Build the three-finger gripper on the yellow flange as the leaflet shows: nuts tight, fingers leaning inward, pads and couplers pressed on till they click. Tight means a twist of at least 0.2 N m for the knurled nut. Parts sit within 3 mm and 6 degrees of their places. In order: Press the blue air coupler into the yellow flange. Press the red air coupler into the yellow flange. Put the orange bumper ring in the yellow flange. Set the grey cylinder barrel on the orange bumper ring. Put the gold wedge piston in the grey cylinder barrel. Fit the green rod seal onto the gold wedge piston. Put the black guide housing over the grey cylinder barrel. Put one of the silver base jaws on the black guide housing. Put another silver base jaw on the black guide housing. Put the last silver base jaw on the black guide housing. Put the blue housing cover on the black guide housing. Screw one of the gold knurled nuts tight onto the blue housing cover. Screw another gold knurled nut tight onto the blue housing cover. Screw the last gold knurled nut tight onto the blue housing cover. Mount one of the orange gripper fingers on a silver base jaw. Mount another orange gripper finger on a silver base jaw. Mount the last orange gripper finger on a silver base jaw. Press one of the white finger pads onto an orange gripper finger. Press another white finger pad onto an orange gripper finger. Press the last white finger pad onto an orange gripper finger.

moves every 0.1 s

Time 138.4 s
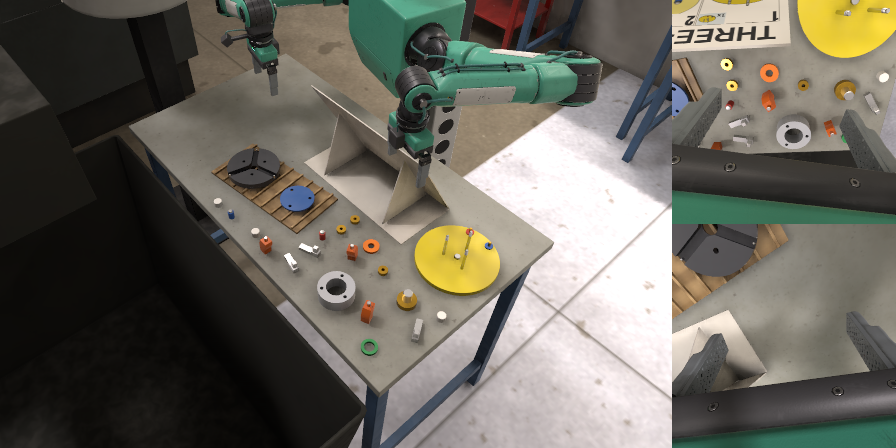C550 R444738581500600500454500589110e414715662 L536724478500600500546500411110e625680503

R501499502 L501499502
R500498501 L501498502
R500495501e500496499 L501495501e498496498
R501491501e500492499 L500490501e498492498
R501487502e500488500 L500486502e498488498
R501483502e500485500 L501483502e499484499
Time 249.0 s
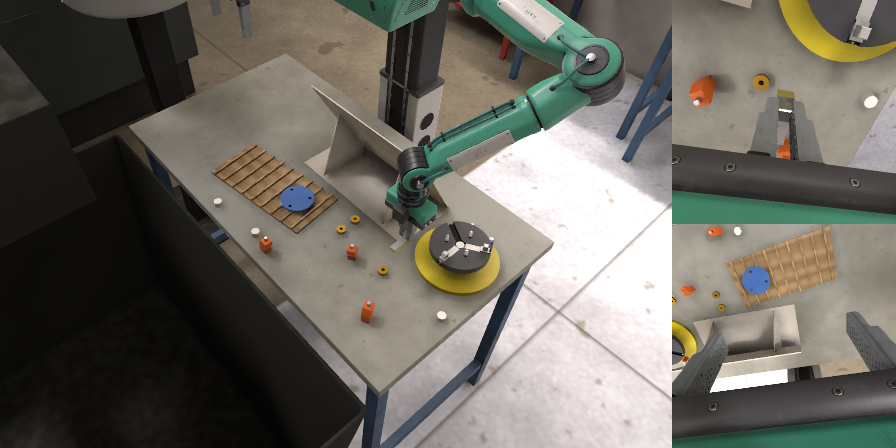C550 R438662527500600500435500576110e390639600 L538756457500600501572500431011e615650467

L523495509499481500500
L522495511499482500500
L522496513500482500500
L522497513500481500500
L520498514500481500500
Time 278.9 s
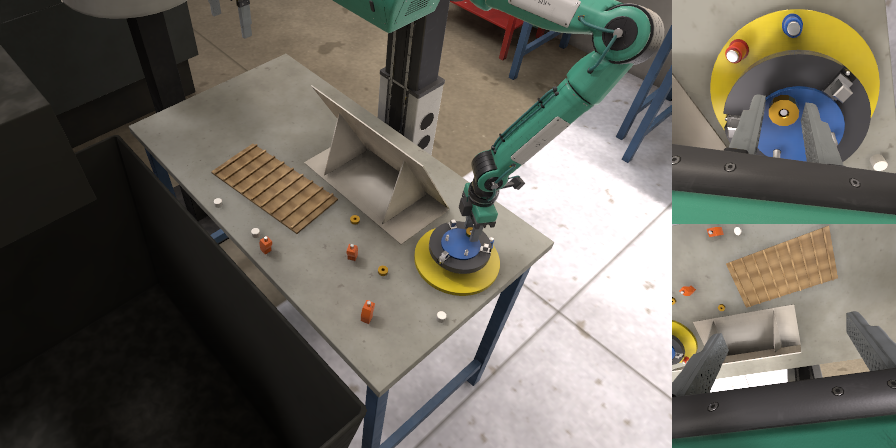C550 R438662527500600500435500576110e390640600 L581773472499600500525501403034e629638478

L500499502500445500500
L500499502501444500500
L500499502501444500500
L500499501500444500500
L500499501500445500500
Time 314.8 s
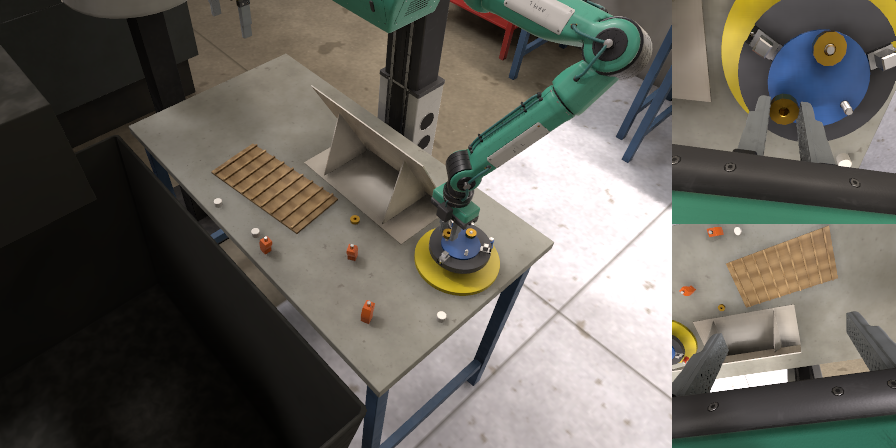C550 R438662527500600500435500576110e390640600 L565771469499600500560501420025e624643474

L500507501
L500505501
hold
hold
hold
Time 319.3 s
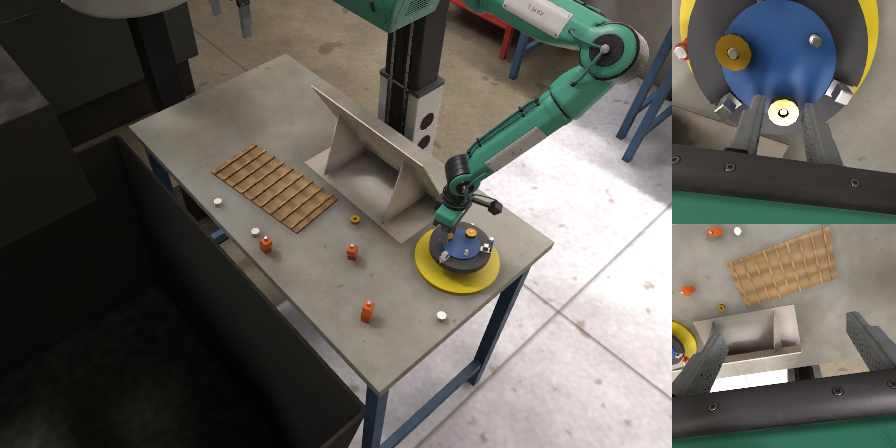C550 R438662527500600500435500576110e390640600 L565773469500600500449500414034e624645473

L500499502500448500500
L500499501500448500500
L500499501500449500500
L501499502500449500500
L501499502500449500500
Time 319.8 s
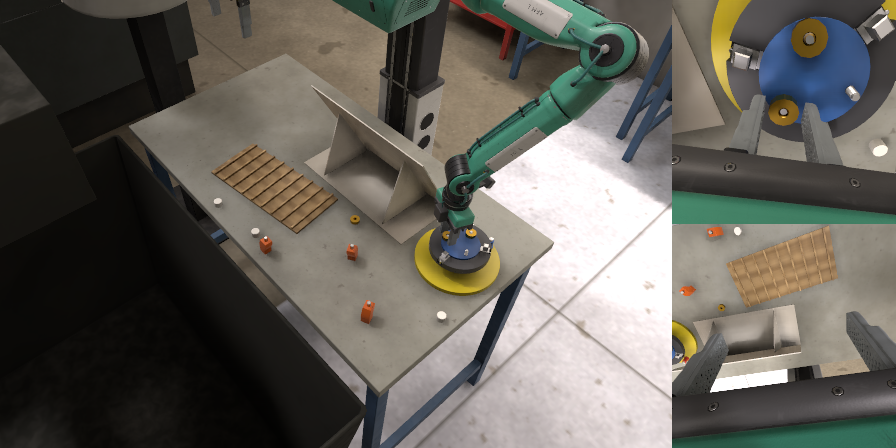C550 R438662527500600500435500576110e390640600 L566773469500600501541501409034e624645473

L500499502500448500500
L500499501500448500500
L500499501500449500500
L500499501499460500500
L500499502499480500500
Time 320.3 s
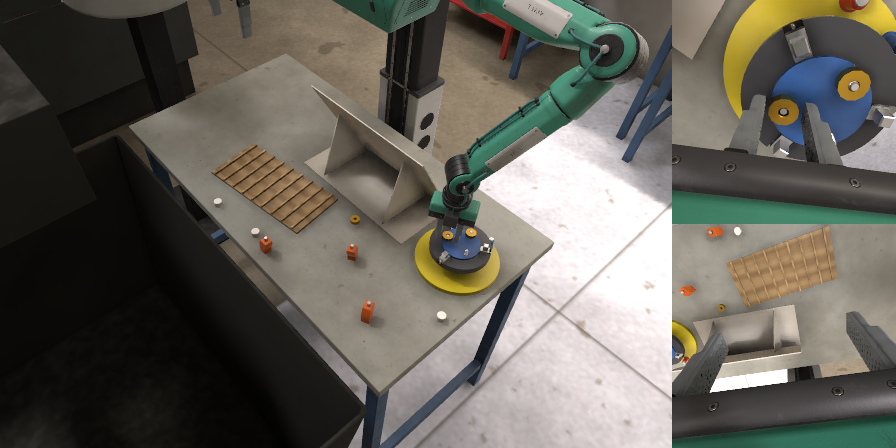C550 R438662527500600500435500576110e390640600 L565773469500600500595500469034e624645473

hold
hold
hold
L500499501500500500466
hold
hold
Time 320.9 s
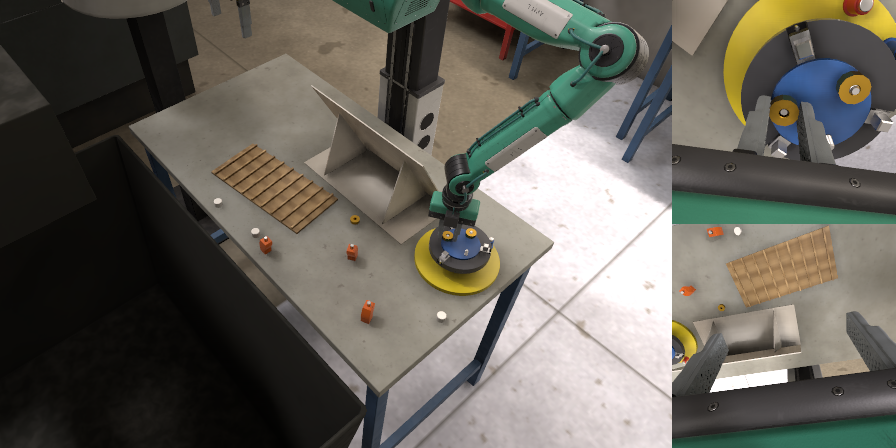C550 R438662527500600500435500576110e390640600 L565773469500600500595500470025e624645473

hold
L500499501500512500500
L500499501500532500500
L500499501500546500500
L500499501500550500500
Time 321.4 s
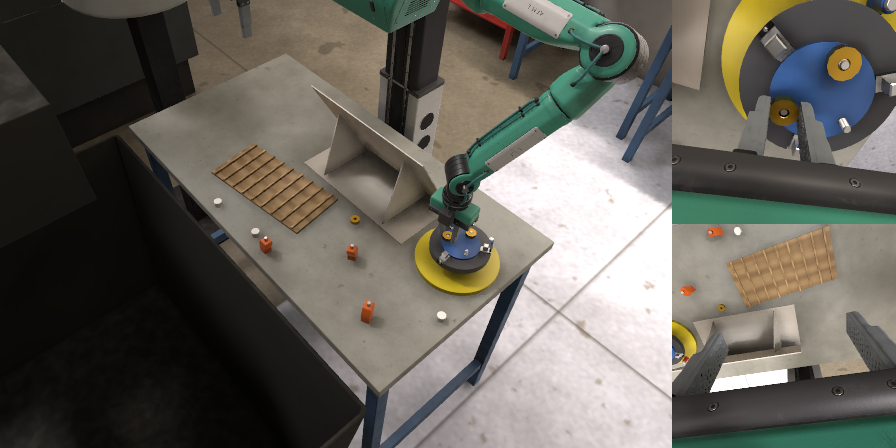C550 R438662527500600500435500576110e390640600 L565773469500600500570500428025e624645473

L500499501500551500500
L500499501500552500500
L500499501500552500500
L500499501500551500500
L500499501500551500500
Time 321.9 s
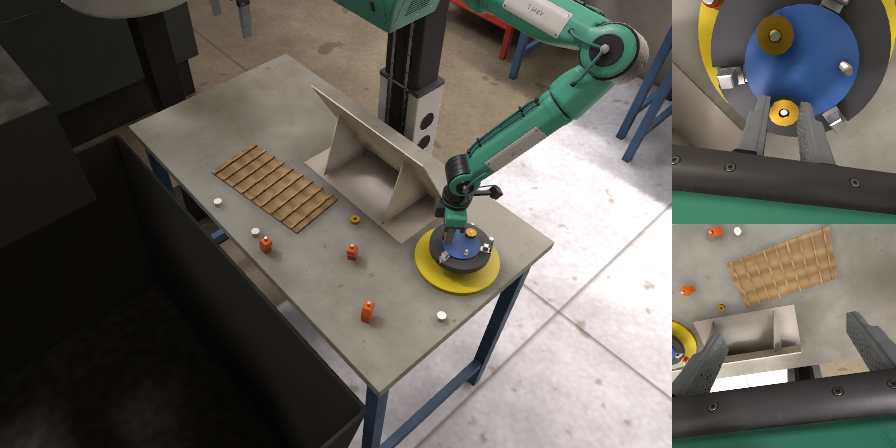C550 R438662527500600500435500576110e390640600 L565773469500600500483500402025e624645473

L500499501500552500500
L500499501500552500500
L500499501500552500500
L500499501500551500500
L500499501500551500500
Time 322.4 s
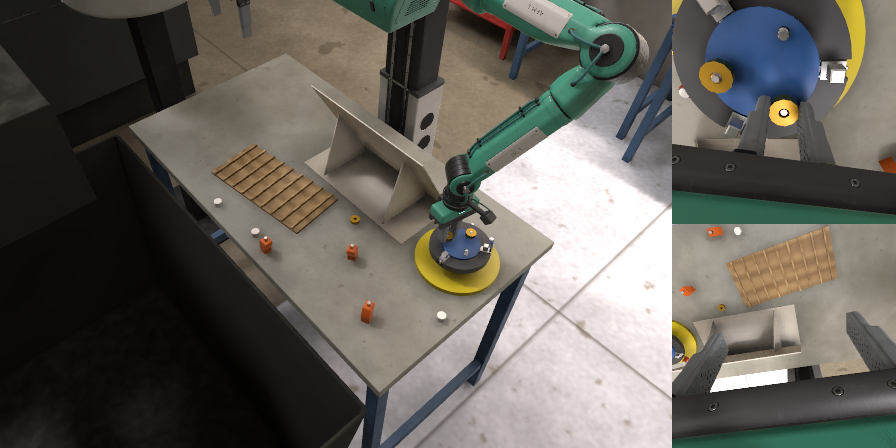C550 R438662527500600500435500576110e390640600 L565773469499600501410500457025e624645473

L500499501500552500500
L500499501499552500500
L500499501499551500500
L500499501499551500500
L500499501499552500500
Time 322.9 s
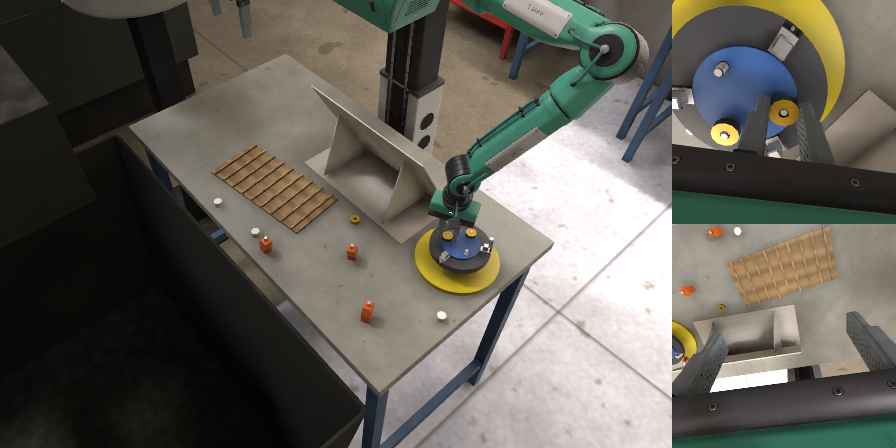C550 R438662527500600500435500576110e390640600 L565773469499600501413499549025e624645473

L500499501499552500500
L500499501499552500500
L500499501499551500500
L500499501499540500500
L500499501499520500500
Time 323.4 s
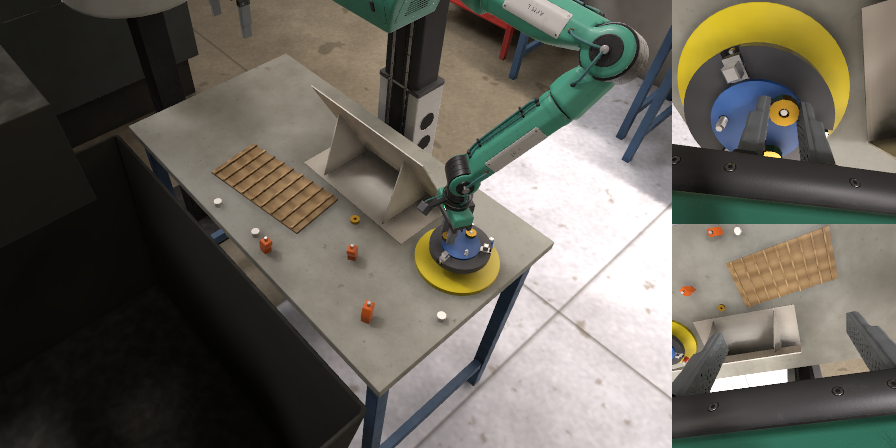C550 R438662527500600500435500576110e390640600 L565773469500600501477499597025e624645473

hold
hold
L500499501499500500515
L500499501499500500509
hold
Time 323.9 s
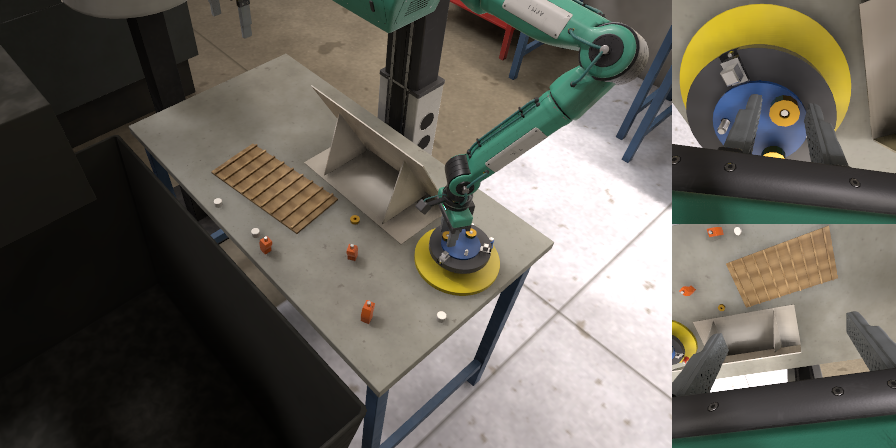C550 R438662527500600500435500576110e390640600 L565773468500600500479500598034e624645473

hold
L501499502500497500500
L500499502500479500500
L500499502500460500500
L500499502500450500500
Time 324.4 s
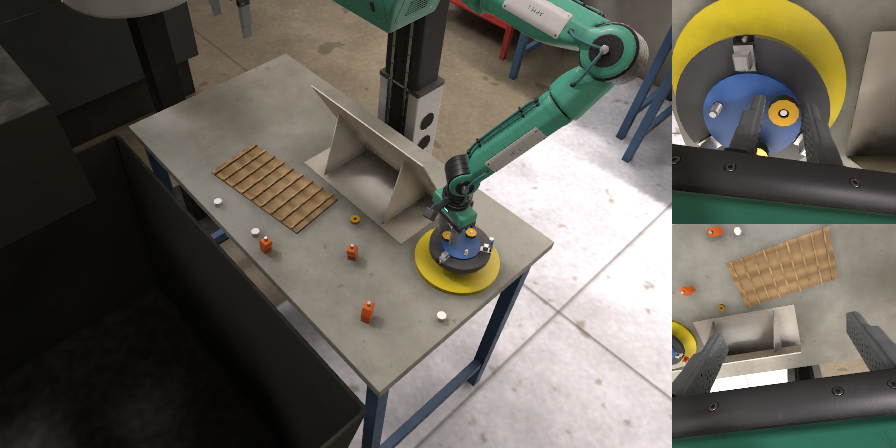C550 R438662527500600500435500576110e390640600 L565773469500600501443499582034e624645473

L500498501500448500500
L500498501500448500500
L500499501500449500500
L500499501500449500500
L500499501500448500500
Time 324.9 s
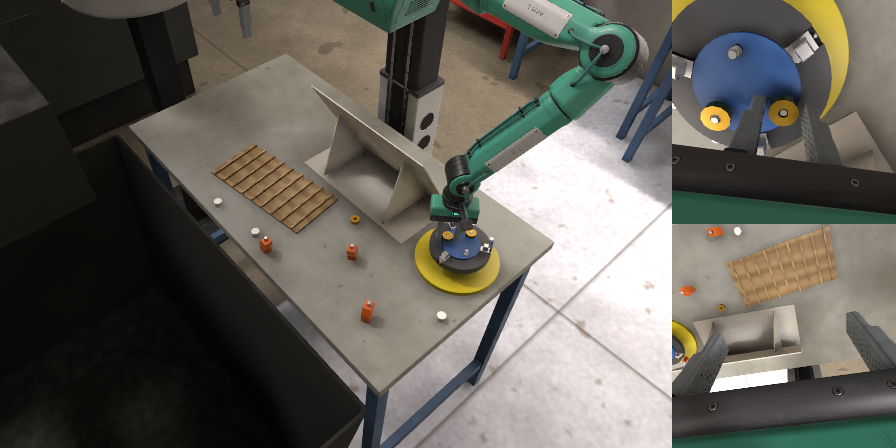C550 R438662527500600500435500576110e390640600 L565773469500600501400500501034e624645473

L500499502499448500500
L500499502499449500500
L500499502500449500500
L501499502500448500500
L501499502500448500500
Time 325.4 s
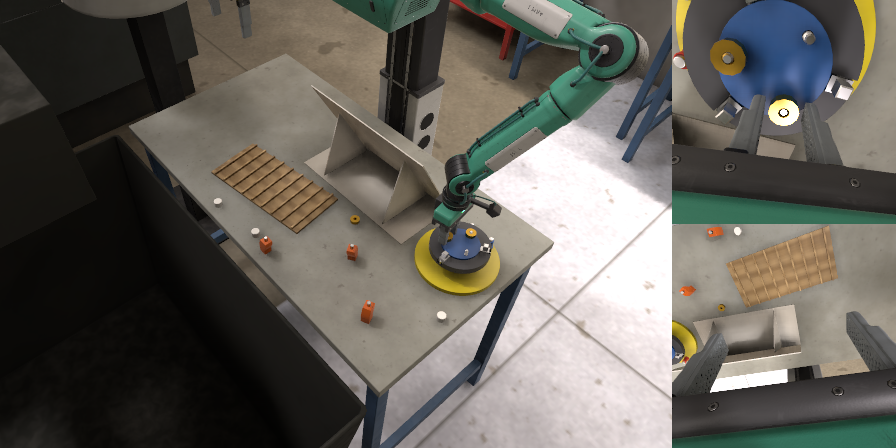C550 R438662527500600500435500576110e390640600 L565773469500600500442500419034e624645473

L500499501500449500500
L500499501500449500500
L500499502500449500500
L500499502500448500500
L500499502500448500500
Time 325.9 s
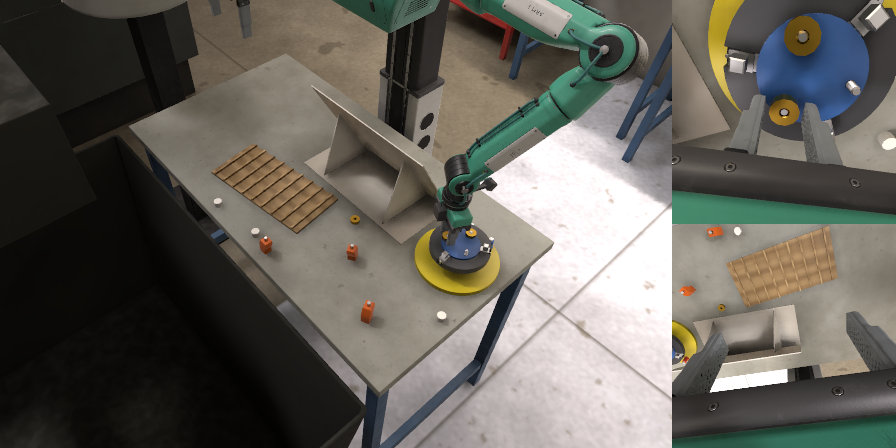C550 R438662527500600500435500576110e390640600 L565773469500600500532500405034e624645473

L501499501500449500500
L500499501500449501500
L500498501500448501500
L500498501500452500500
L500499501500470500500
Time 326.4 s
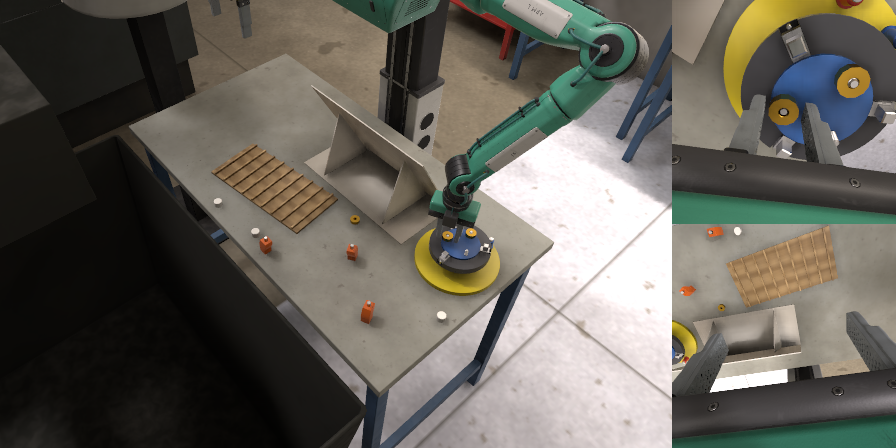C550 R438662527500600500435500576110e390640600 L565773469500600501594501466034e624645473

L500499502500489500500
hold
hold
L500499501499500500466
hold
hold
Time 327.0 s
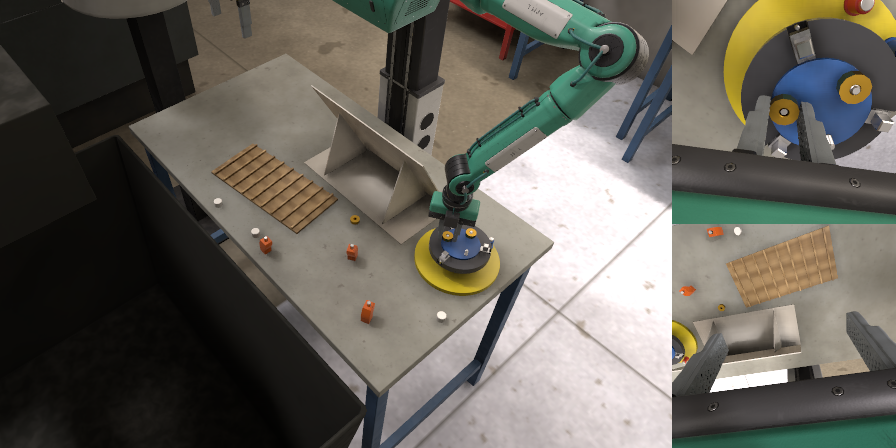C550 R438662527500600500435500576110e390640600 L565773469500600500595500470026e624645473

hold
L500499502500504500500
L500499502500521500500
L500499502500540500500
L500499502500550500500
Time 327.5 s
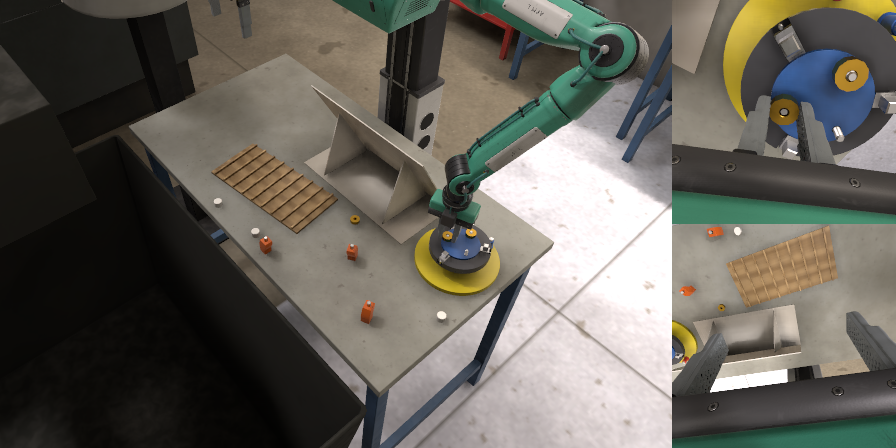C550 R438662527500600500435500576110e390640600 L565773469500600500582501443025e624645473

L500499502500552500500
L501499502500551500500
L501499502500551500500
L501499502500551499500
L501499501500552500500
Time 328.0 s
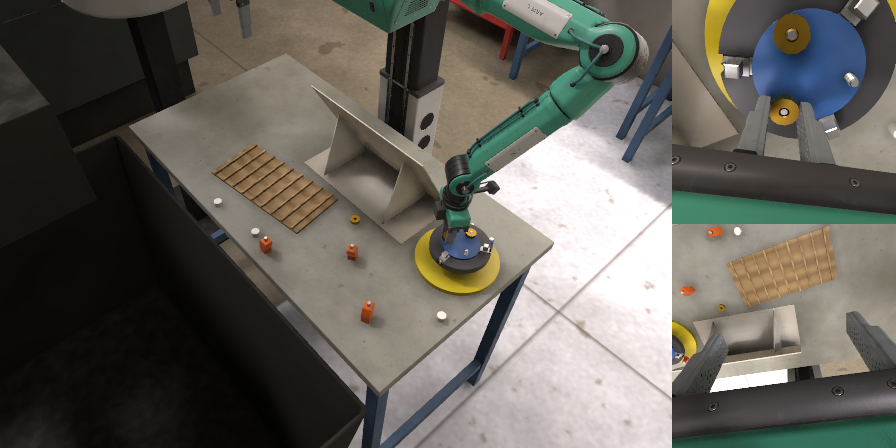C550 R438662527500600500435500576110e390640600 L565773469500600501502501400025e624645473

L501499501500552500500
L501499501499551500500
L501499501499551500500
L500499501499552499500
L500499501499552500500
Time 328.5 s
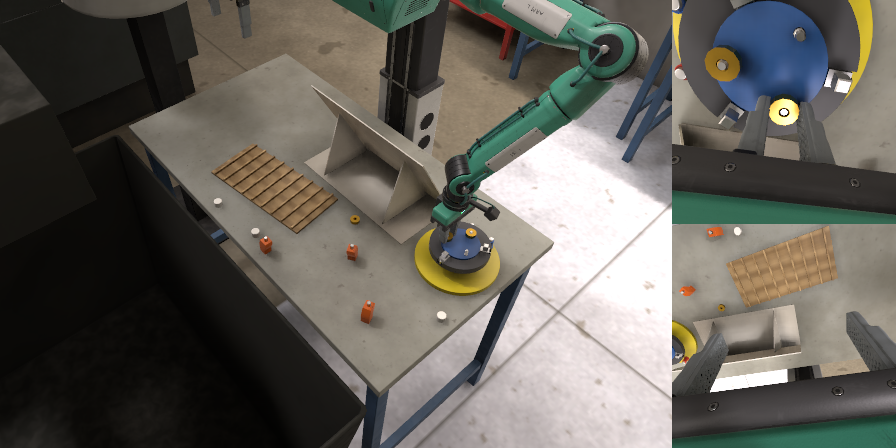C550 R438662527500600500435500576110e390640600 L565773469500600501419500441025e623645473

L500499501499552500500
L500499501500551500500
L500499501500551500500
L500499501499552500500
L500499501499552500500
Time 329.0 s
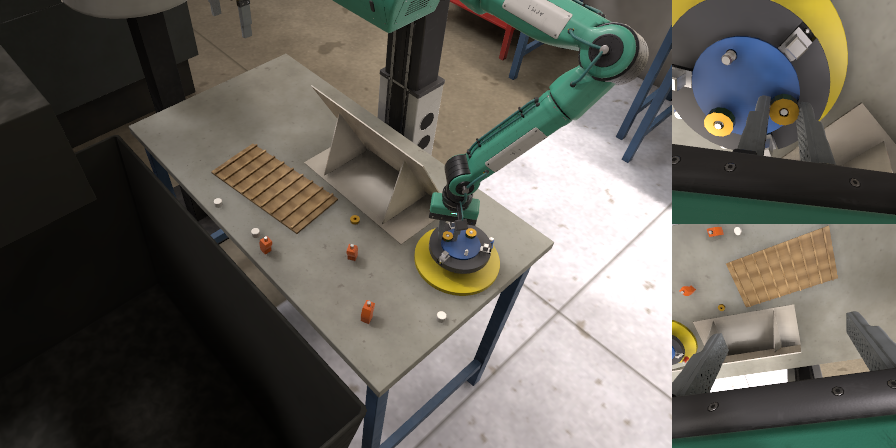C550 R438662527500600500435500576110e390640600 L566773469500600501405500532025e624645473

L500499501500551500500
L500499501500551500500
L500499501500552500500
L500499501500548500500
L500499501500530500500
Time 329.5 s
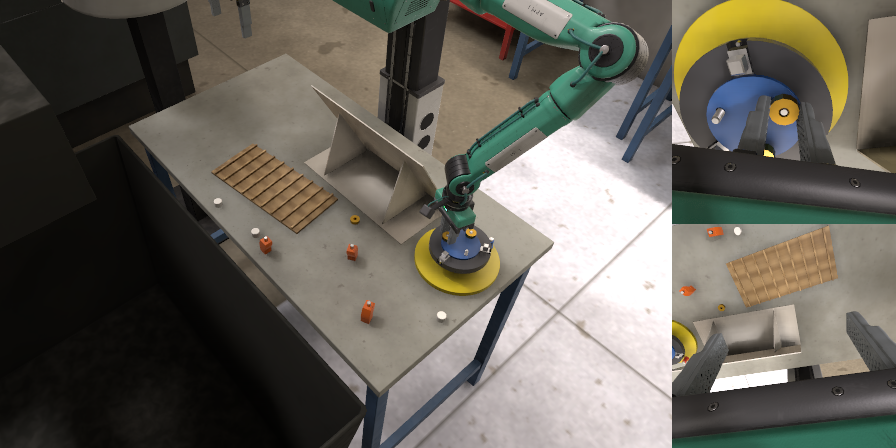C550 R438662527500600500435500576110e390640600 L566773469500600501469499595025e624645473

L500499501500512500500
hold
hold
L500499501500499500514
L500499501500499500509
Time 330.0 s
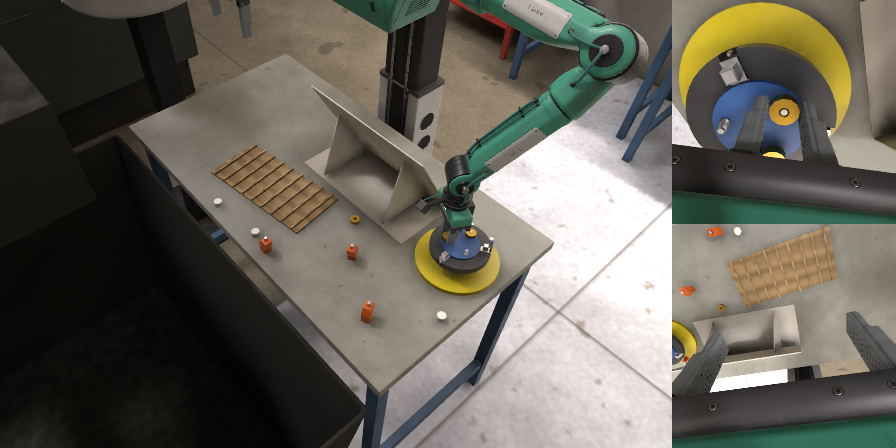C550 R438662527500600500435500576110e390640600 L566773469500600501479499598039e623645473

L500499502500496500500
L500499502500479500500
L500499502499460500500
L500499502499451500500
L500499502500449500500
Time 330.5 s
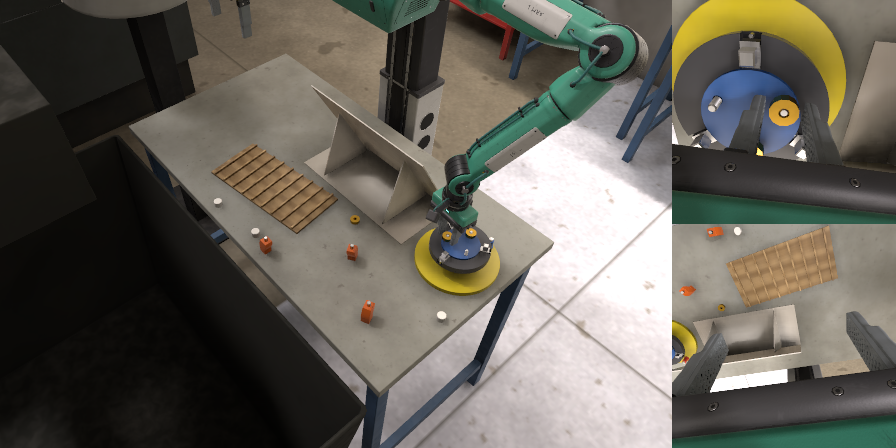C550 R438662527500600500435500576110e390640600 L565774469500600500435500576034e623645473

L500499501500448500500
L500499501500448500500
L500499502500449500500
L500499502500449500500
L501499501499449500500
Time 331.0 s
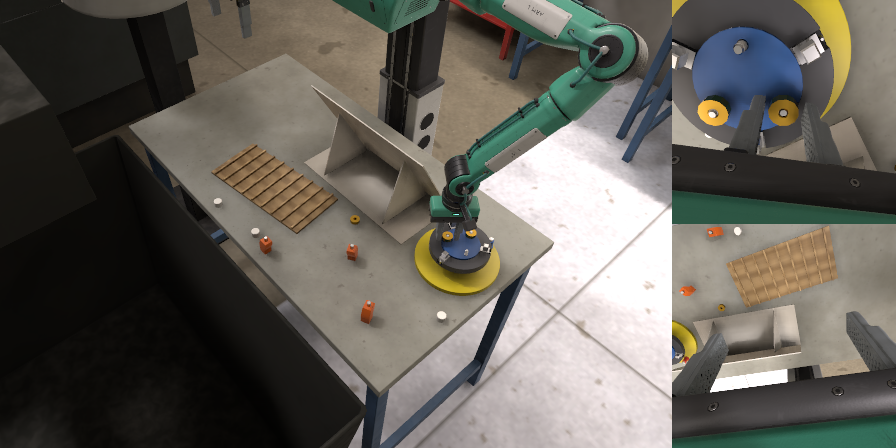C550 R438662527500600500435500576110e390640600 L565774469500600501400500491034e623645473

L501499501499448500500
L500498502500448500500
L500498502500449500500
L500499502500449500500
L500499502500449500500
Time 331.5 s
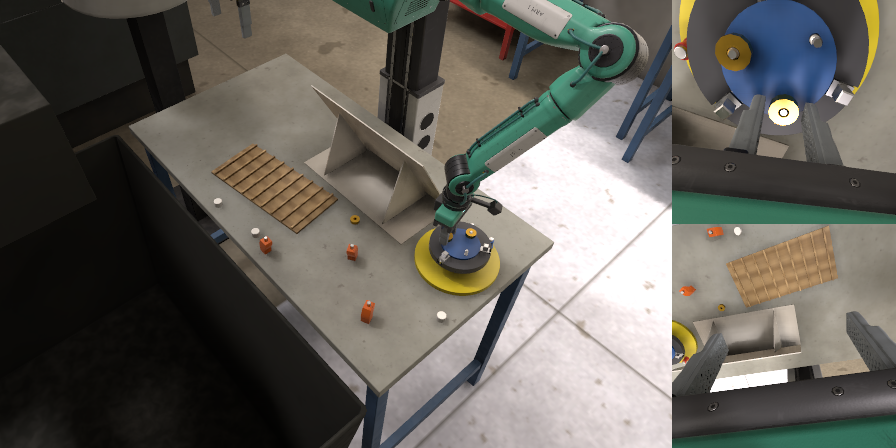C550 R438662527500600500435500576110e390640600 L565773469500600500449500414034e623645473

L500499501500448500500
L501499501500448500500
L501499502500449500500
L500499502500449500500
L500499501500448500500
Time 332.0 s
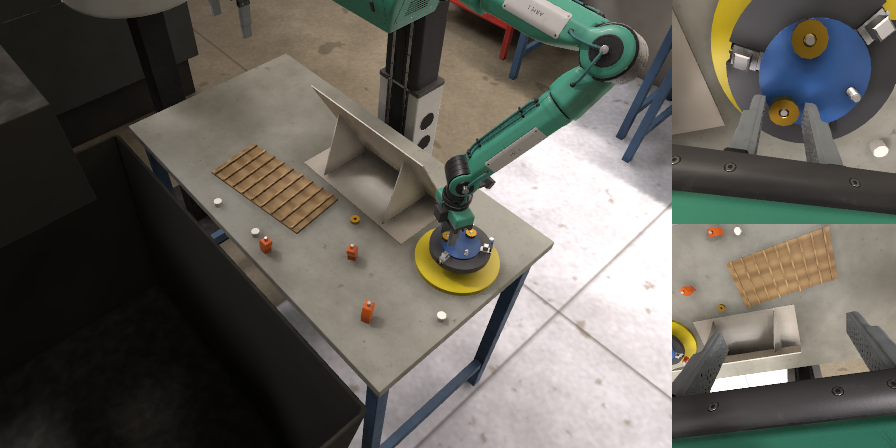C550 R438662527500600500435500576110e390640600 L565773469500600501541501409034e623645473

L500499501500448500500
L500499502499449500500
L500499502499452500500
L500499502500470500500
L500499501500489500500
